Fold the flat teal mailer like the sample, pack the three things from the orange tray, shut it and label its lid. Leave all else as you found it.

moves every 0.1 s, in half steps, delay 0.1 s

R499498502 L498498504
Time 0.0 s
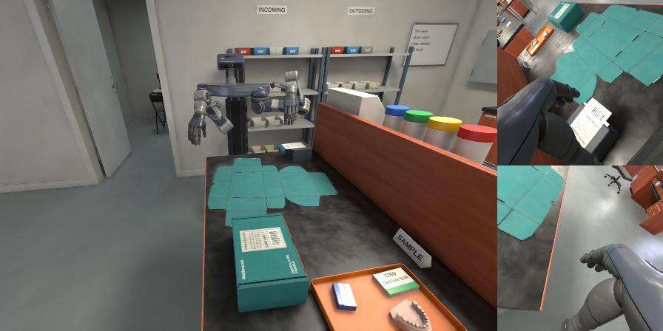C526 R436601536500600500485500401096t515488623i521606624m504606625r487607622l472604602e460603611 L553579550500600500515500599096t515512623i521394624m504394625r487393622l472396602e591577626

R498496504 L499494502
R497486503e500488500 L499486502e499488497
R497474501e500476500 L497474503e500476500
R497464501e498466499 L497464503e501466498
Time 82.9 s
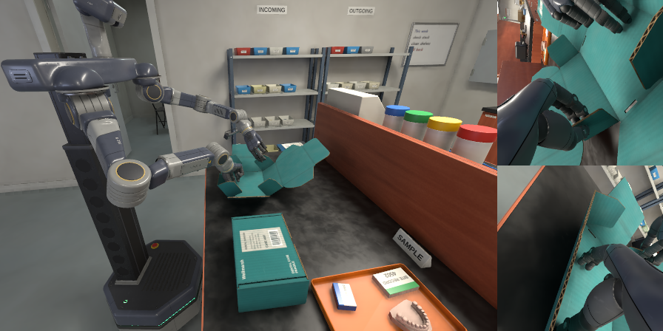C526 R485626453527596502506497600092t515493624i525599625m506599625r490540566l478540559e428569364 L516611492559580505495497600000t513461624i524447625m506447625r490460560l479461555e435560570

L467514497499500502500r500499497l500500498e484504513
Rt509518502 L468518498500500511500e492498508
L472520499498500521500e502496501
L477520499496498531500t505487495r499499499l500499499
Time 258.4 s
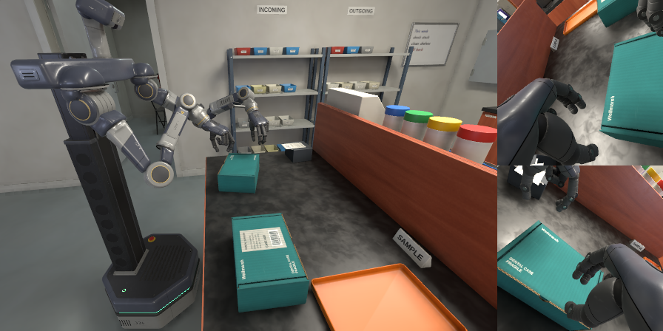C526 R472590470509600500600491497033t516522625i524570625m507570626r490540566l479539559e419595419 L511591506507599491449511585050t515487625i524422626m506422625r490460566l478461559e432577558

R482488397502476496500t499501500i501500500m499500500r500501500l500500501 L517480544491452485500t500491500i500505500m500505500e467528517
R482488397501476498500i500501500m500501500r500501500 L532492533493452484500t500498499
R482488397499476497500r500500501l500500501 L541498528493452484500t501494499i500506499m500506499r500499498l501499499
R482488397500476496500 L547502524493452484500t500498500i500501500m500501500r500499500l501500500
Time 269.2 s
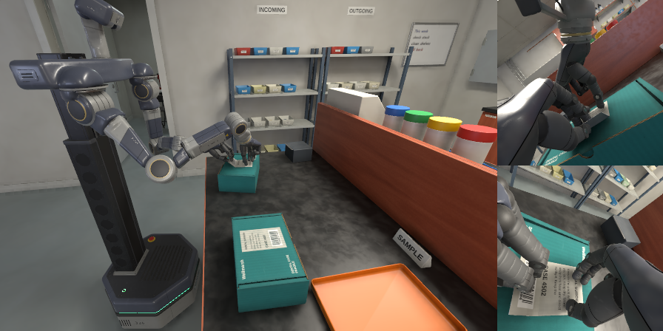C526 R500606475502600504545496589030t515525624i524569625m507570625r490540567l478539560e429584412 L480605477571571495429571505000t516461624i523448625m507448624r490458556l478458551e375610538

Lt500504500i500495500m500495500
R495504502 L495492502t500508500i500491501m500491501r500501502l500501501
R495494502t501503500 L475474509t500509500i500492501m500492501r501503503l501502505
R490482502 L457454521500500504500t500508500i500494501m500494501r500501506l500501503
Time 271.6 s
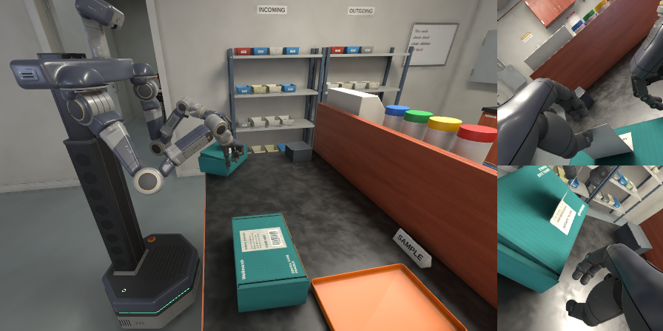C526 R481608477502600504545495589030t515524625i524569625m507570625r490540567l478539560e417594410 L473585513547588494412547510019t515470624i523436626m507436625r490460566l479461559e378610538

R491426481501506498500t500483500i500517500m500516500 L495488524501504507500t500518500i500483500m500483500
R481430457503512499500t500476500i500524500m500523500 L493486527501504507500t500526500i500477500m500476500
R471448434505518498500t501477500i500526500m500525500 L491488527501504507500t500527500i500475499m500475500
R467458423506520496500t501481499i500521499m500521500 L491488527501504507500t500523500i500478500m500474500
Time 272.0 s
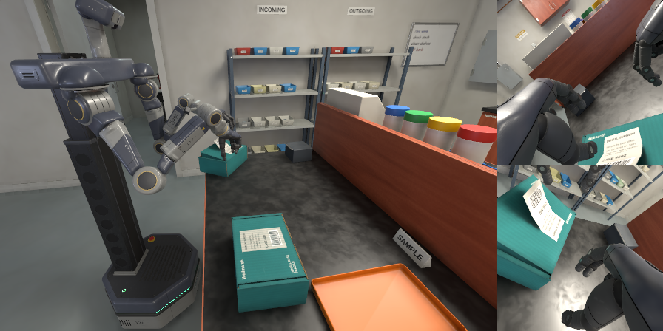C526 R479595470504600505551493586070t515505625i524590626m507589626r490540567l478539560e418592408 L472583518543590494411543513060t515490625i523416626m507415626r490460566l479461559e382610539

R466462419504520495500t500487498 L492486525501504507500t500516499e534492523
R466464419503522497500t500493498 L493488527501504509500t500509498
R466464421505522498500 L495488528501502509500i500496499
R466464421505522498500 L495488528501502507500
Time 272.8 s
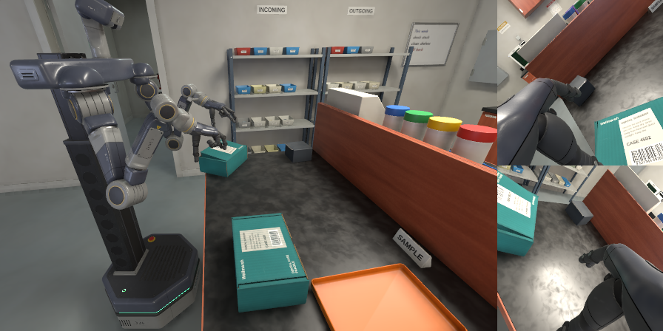C526 R465579435513599511576483563096t515488623i524604625m507606626r490540567l478539560e403597398 L469578530532595494407532519096t515512623i524394624m507394626r490460566l479461559e395606547

R493492486
hold
hold
L497498501
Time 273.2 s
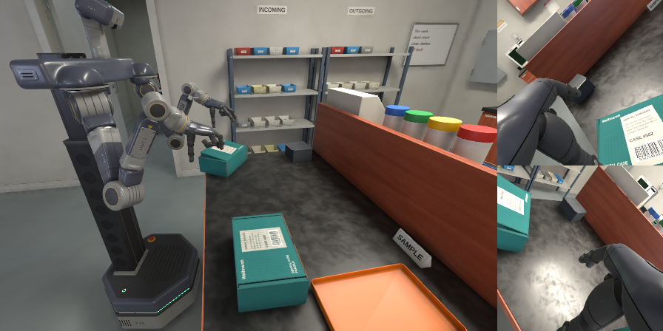C526 R463577431514598511578483561096t515488623i524604625m507606626r490540567l478539560e401597397 L469577531530595494407531520096t515512623i524394624m507394626r490460566l479461559e397605549

hold
R497500501
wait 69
R497498501
Re492492477
Re482480454
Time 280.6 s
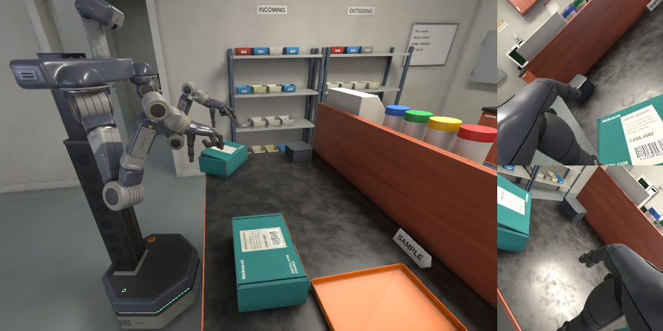C526 R463577432513598511578483561096t515488623i524604625m507606626r490540567l478539560e401597397 L469577531531595494407531519096t515512623i524394624m507394626r490460566l479461559e397605549

Re478474443
Re476470443
Re474464442
Re474458442
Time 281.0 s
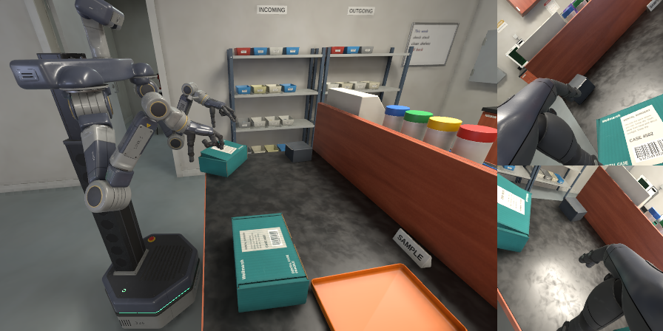C526 R463577432513599511578483561096t515488623i524604625m507606626r490540567l478539560e397592385 L469577531531595494407531519096t515512623i524394624m507394626r490460566l479461559e397605549

Re476454443
Re475448444
Re478446450
hold
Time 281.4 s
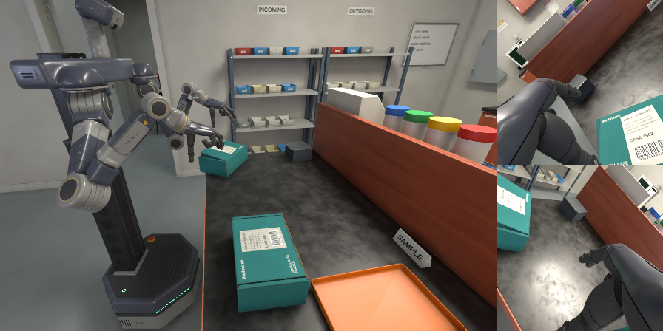C526 R463577431513599511578483561096t515488623i524604625m507606626r490540567l478539560e391581372 L469577531531595494407531519096t515512623i524394624m507394626r490460566l479461559e397605549

Re495490491
hold
hold
hold
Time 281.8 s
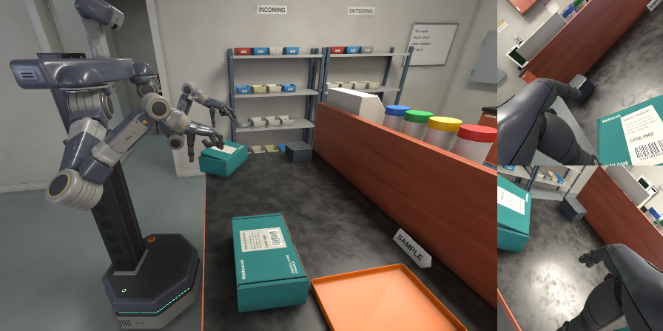C526 R463577431513599511578483561096t515488623i524604625m507606626r490540567l478539560e389577369 L469577531531595494407531519096t515512623i524394624m507394626r490460566l479461559e397605549

R487506542502508494500t500511502i500494501m500495500 L493494538
R476514585504514491500t500518502i500488501m500489500 L486490576
R473514603504516491500i500490500m500489500 L482488592
R473514603505518489500t500511500m500489500 L482488592
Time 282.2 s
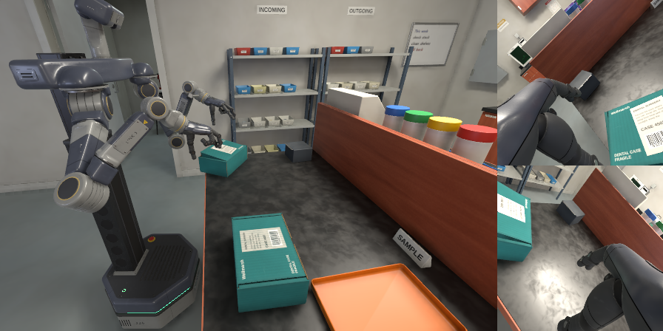C526 R460579443518598512581478555080t515501625i523594627m507598626r490540567l478539560e391580371 L467576541531595494407531519096t515512623i524394624m507394626r490460566l479461559e397605551

R471514601505518489500t500511500i500493499m500489500e561524547 L482488590
R473514597505516489500t500506500i500490500m500488500 L483488588
R476514596505516489500t500505500i500489500m500489500 L484488586
R475514598505518489500t500503500i500496500m500495500 L483488588
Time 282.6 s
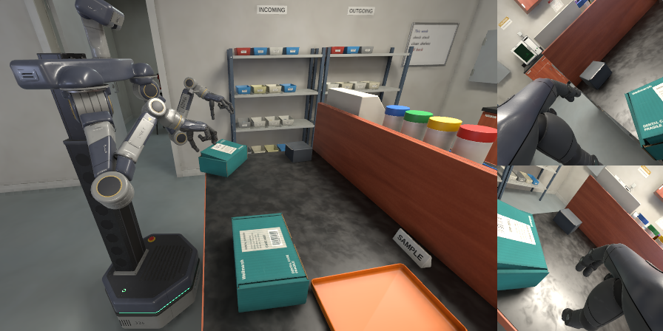C526 R455583465527595512585470543057t515512625i523584626m507584626r490540567l478539560e404586382 L464573561531595494407531520096t515512623i524394624m507394626r490460566l479461559e398603558

R475514598505518489500t500498500i500501500m500499500e575514602 L483488588
R477514599505518489500t500503499i500498499m500498499r500500499l501500499e567508610 L483488588e494478552
R477514599505518489500t500501500i500497500m500499500l501500500e554506620 L484488586e474474563
R474514600505516489500t500504500i500498500m500497500l500500499e538502622 L484488580e466474562
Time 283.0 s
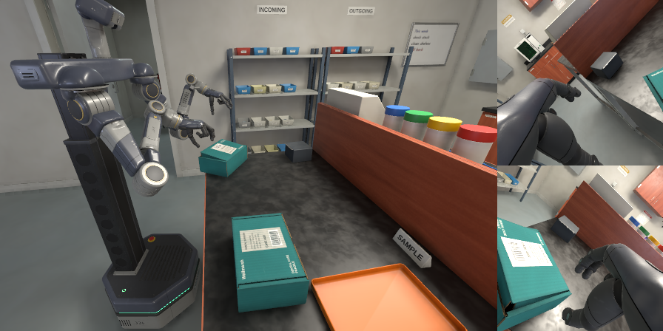C526 R450586487536593511588462530052t515514624i523581625m507580625r490540566l479539560e420589405 L461571581531595494407531520096t515512623i524394624m507394626r490460566l479461559e398599567

R472516599505516489500t499500500i500499500m499500500l500500501e525498618 L486492549e476484538
R478522595506514490500m500500499l500500501e512496607 L495496513
R494540582505510493500t500499500m500501500l501500500e500500574
R511560567502506496500e493504543
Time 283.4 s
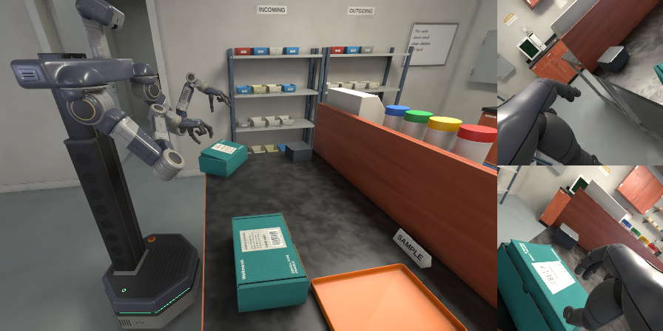C526 R446591509544589509587455518050t515515624i523579625m506579625r490540566l479539560e426589430 L459570591531595494407531519096t515512623i524394624m507394626r490460566l479461559e393595576

R517572548e487510516
R517574531e486514498
R509564515e486514488 L496498498
R504548502e488512487
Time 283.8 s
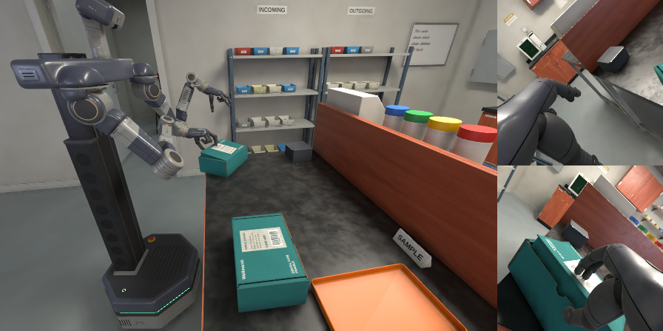C526 R451606519545589508587454516050t515514624i523579625m506580625r490540566l479539560e424591436 L459570590531595494407531519096t515512623i524394624m507394626r490460566l479461559e393595576

R499528497
R502508494
R516500487
R531498476m500499500
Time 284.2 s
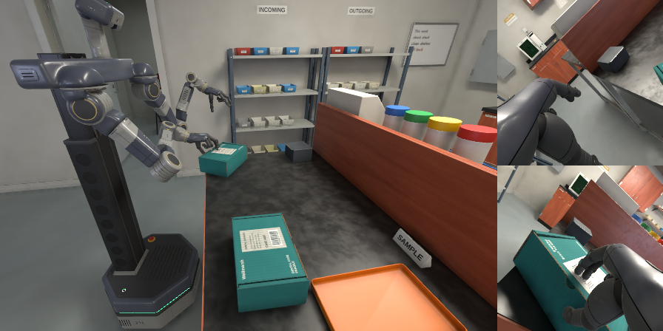C526 R451611518546588509587453517050t515514625i523579625m506580625r490540566l479539560e422593434 L459570590531595494407531519096t515512623i524394624m507394626r490460566l479461559e393595576

R539498468
R540498467
R539500468e504494463
R538500470e506492466
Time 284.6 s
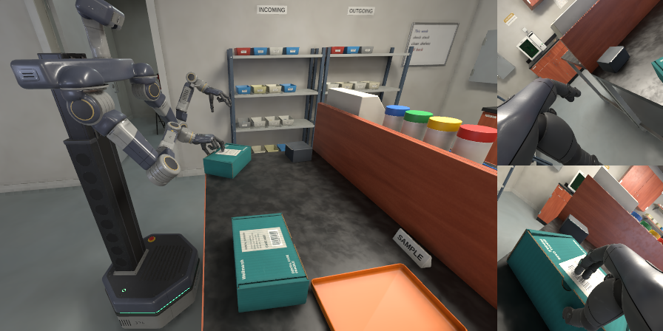C526 R460611512545589508587454517051t515514625i523579625m507580625r490540566l479539560e423593427 L459570590531595494407531519096t515512623i524394624m507394626r490460566l479461559e393595576

R538500470e503494467
R538500470m499499500e502496468
R536500470e501496470
R536500470t499501499e500494470
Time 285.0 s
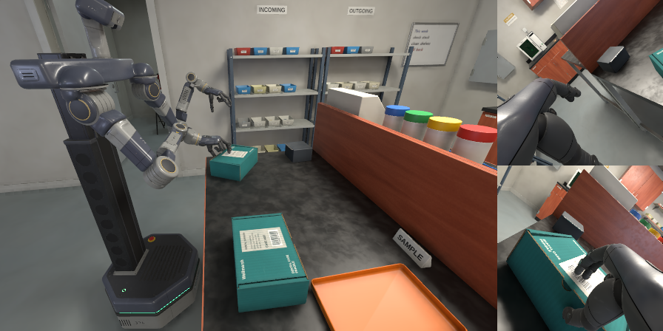C526 R469611506545589508587454517051t515514625i523579625m506580625r490540566l479539560e423591420 L459570590531595494407531519096t515512623i524394624m507394626r490460566l479461559e393595576

R538498470e499492471
R535500473e500492474
R520500482e502496486
Rt500501500
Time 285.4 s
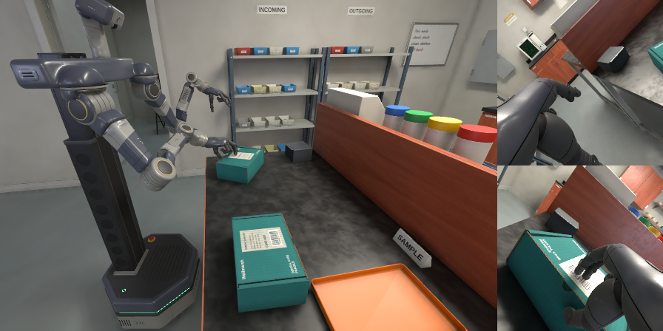C526 R476611500545589508587454517051t515514624i523579625m506580625r490540566l479539560e423590414 L459570590531595494407531519096t515512623i524394624m507394626r490460566l479461559e393595576

Rt500501501m500499501
hold
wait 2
R501500498 L498498495
hold
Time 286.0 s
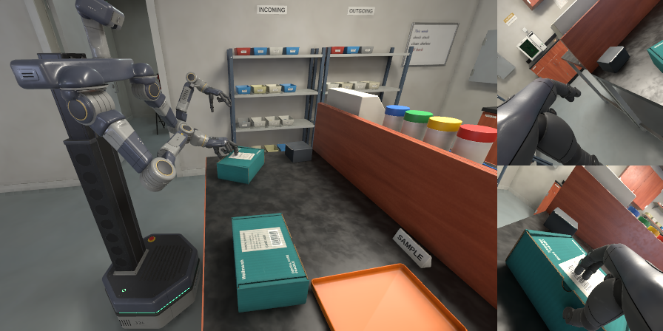C526 R477611500545589508587454517050t515514625i523579625m506579626r490540566l479539560e423590413 L459570590531595494407531519096t515512623i524394624m507394626r490460566l479461559e393595576

Rt500502500m501499500
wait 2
R493480501498492506500t500501499i500495500m500494499
R490458504495484513500
R504452502492480518500t500499500i500495500m500494500
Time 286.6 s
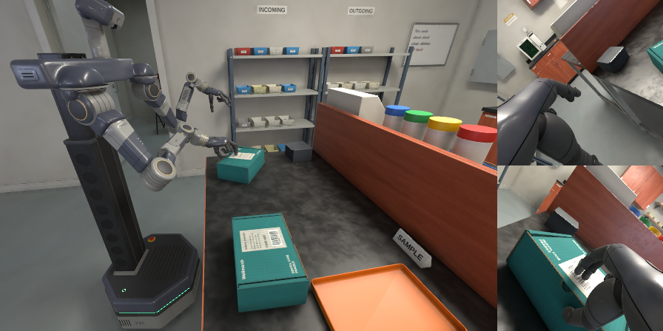C526 R476609500543590509588456519048t515515625i523578625m507577626r490540566l479539560e424589413 L459570590531595494407531519096t515512623i524394624m507394626r490460566l479461559e393595576

R520458498491476522500i500496500m500496500
R535468495491476522500t500501500i500501500m500501500
R540480493491476522500t500507500i500499500m500499500l500500499e536448487
R544492494491476522500t500504500i500497500l499500500e533450488
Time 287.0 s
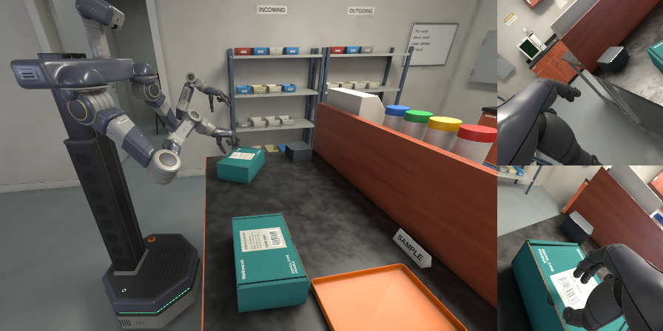C526 R480601500527596508589472536043t515514624i523573625m507572625r490540566l479539560e431581411 L459569590531595494407531519096t515512623i524394624m507394626r490460566l479461559e393595576

R546500493491476522500t500505500
R542514492491476522500t500501500i500501500
R536524491493476521500t500505500i500499500m500498500l501500500
R520530493497486512500t500503500m500499500
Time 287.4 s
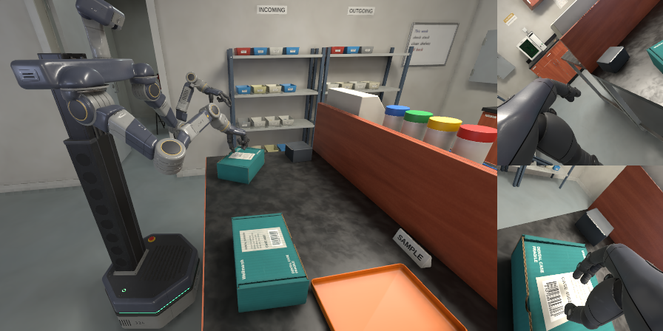C526 R490601499509599504584490554036t515520624i523571625m507571625r490540566l478539560e438571410 L459570590531595494407531519096t515512623i524394624m507394626r490460566l479461559e393595576

R503532497t500503500m500498500
R496520498500500500500t500507499i500496500m500497499r500500498l500500498
R497506497t500501500i501500500m500501500r500500501l500500501
R499494497i500501500r500500501l500500501
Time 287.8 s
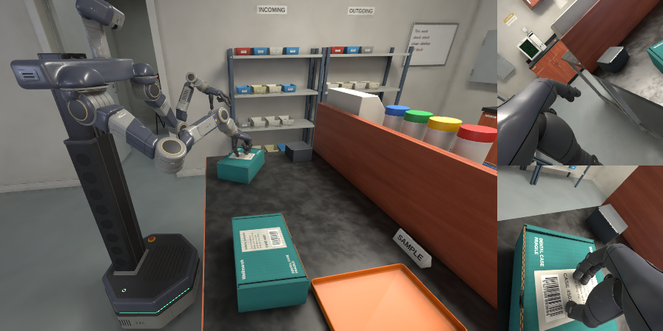C526 R492606498503600503580496559031t515523624i523569625m507569625r490540565l479539559e438571410 L459569590531595494407531519096t515512623i524394624m507394626r490460566l479461559e393595576

R494480500l500500501
R468480510e503492499
R445494518e499502502
R459514511 L494496498500500500500
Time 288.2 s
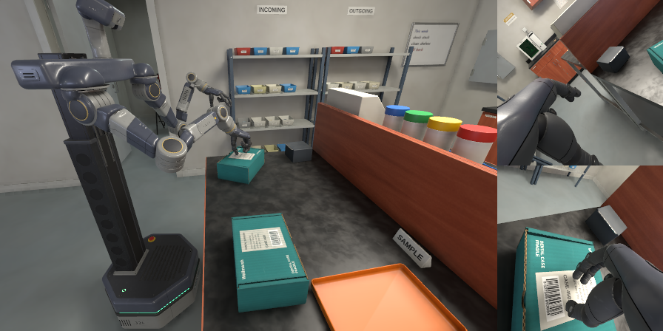C526 R490604500503600503580496559032t515524624i523570625m507570625r490540566l479539560e438570410 L459570590530595494407531519096t515512623i524394624m507394626r490460566l479461559e393595576

R483528504
R498520499
R500504496
R498472490
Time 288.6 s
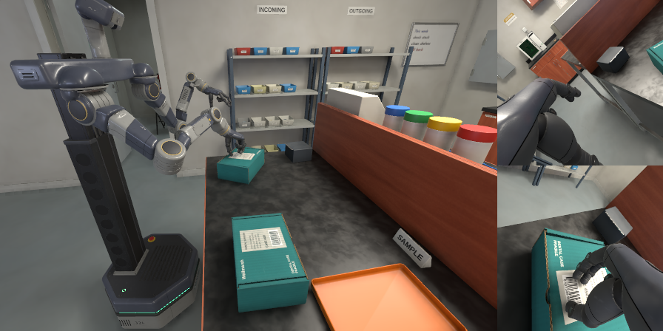C526 R484607502504600503580495559032t515523624i523570625m507570625r490540566l479539560e437572411 L458569590530595494407531519096t515512623i524394624m507394626r490460566l479461559e393595576

R494436482501502498500
R483430458502506496500e501478466 L497498497
R470446431502510496500e484490444
R467460417502512494500e470504436
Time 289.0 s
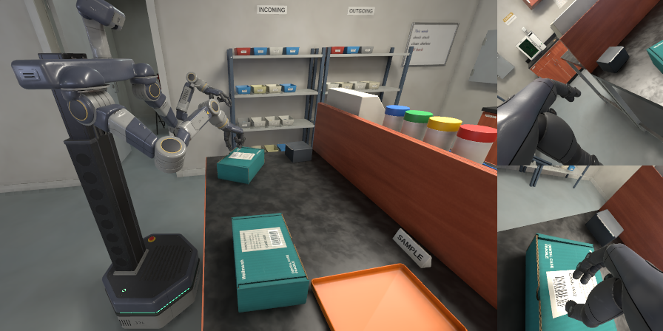C526 R483597497505600503582494557032t515523624i523570625m507570625r490540566l479539560e438569407 L459570590530595493407531519096t515512623i524394624m507394626r490460566l479461559e393595576

R468468415502514494500e463510437
R468472415502514496500e460510440
R468472415502514496500e455508440
R466470415503514497500e451508441
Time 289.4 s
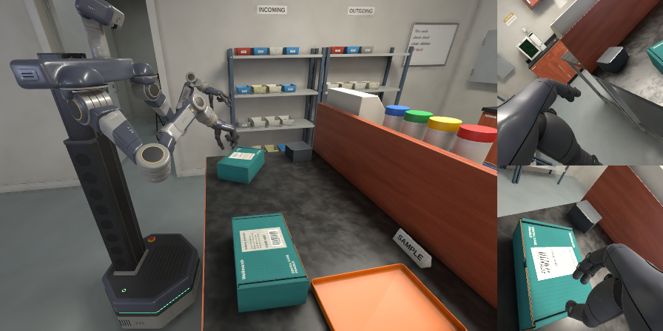C526 R476589479509599504587490549032t515523624i523570625m507570625r490540566l479539560e430571393 L459569590530595494407531519096t515512623i524394624m507394626r490460566l479461559e393595576

R466470415503512497500
R466470415502512496500
R468470415502514496500
R468472415502514496500e435504454
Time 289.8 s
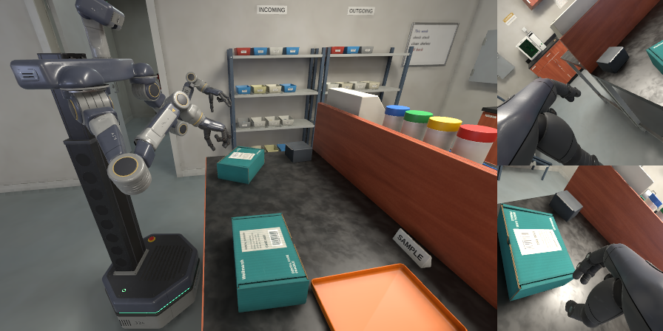C526 R469582460513599506591486539032t515523624i523570625m507570625r490540566l479539560e418573381 L459569590530595494407531519096t515512623i524394624m507394626r490460566l479461559e393595576

R470472421502512496500e435500458
R479482452e462500476
R492494484500502500500
R500500500
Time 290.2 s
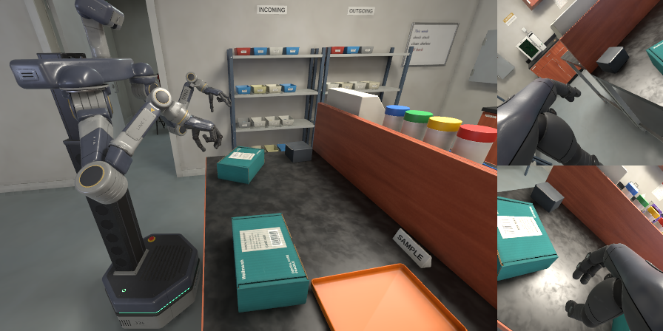C526 R463577445516598506593482532032t515523624i523570625m507570625r490540566l479539560e405574373 L459569589530595494407531519096t515512623i524394624m507394626r490460566l479461559e393595576

hold
Rt500496500i500505500m500504500
Rt500487500i500513500m500513500
Rt500479500i500520500m500520500
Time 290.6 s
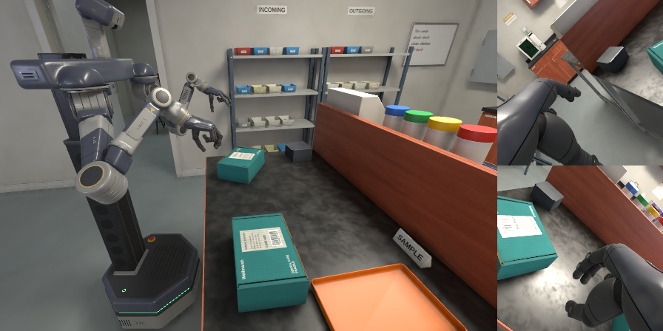C526 R464577445516599506593483531034t515523624i523571625m507571625r490540566l479539560e405574373 L459570590530595494407531519096t515512623i524394624m507394626r490460566l479461559e393595576

Rt500476500i500524500m500525500
Rt500478499i500520500m500524500
Rt500484498
Ri500506499
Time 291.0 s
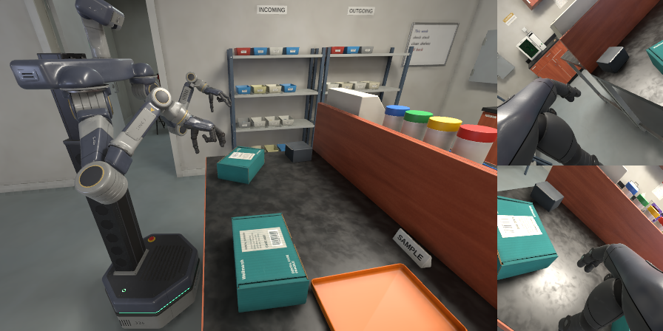C526 R463577445516599506593483531088t515496625i524599626m507599626r490540566l479539560e405574373 L459569590530595494407531519096t515512623i524394624m507394626r490460566l479461559e393595576

Ri500503499
hold
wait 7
R499500497
hold
